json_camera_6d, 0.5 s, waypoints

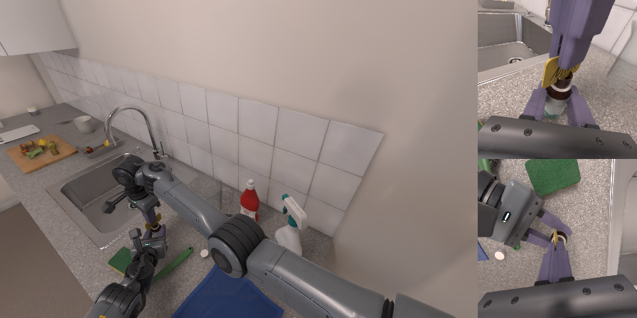R -295 200 675, 0 80 60, -83 -33 44, 1. L -294 257 724, -15 -28 95, 99 -10 13, 34. Base. Camera 693, 0 -80 -60
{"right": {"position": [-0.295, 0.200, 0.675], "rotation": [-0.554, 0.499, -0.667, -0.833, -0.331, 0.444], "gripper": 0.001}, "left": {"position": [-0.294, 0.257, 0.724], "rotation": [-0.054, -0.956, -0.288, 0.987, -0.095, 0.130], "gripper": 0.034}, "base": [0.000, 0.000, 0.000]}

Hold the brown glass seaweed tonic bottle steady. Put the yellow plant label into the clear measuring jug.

{"right": {"position": [-0.296, 0.188, 0.667], "rotation": [-0.548, 0.504, -0.667, -0.836, -0.328, 0.439], "gripper": 0.000}, "left": {"position": [-0.294, 0.270, 0.730], "rotation": [-0.058, -0.965, -0.255, 0.988, -0.092, 0.124], "gripper": 0.000}, "base": [0.000, 0.000, 0.000]}
